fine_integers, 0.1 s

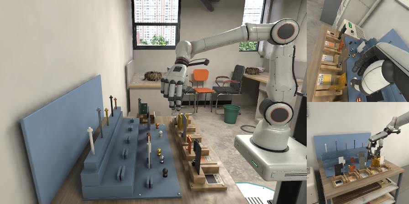R 535 5 102, 6 7 -100, 46 88 9, 19, tips 21 46 177, 34 87 178, 9 87 178, -14 58 93, -30 55 84. Base. Camera 675 801 359, -3 -96 -29, -100 4 0
53510,476,10246,7363,30123,1232,1924,2123,4609,17669,3358,8657,17791,864,8670,17783,-1375,5758,9335,-3012,5540,8366,0,0,0

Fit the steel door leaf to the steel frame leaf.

55616,1231,10587,9784,29233,1232,1936,2123,4634,17669,3315,8621,17796,862,8677,17780,-1378,5765,9352,-2969,5546,8463,-4,2,1
